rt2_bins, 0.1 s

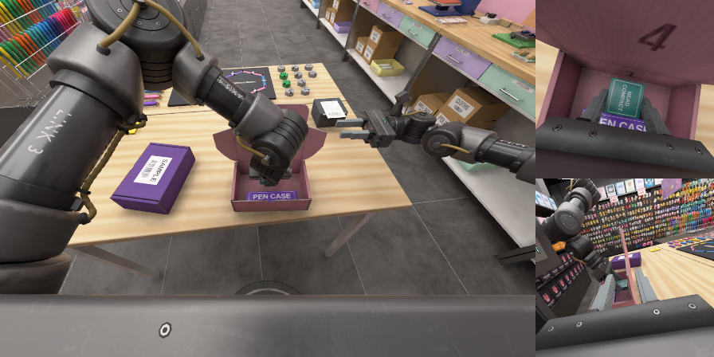R 551 -211 201, -3 100 0, 100 3 0, 36. L 488 -4 66, 48 2 -88, 3 -100 -1, 57. Base. Head 0 54. Camera 123 -2 552, 59 0 -81, 0 -100 0

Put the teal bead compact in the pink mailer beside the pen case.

0 128 128 128 128 128 128 172 129 128 118 128 128 128 134 128 128 128 128 128
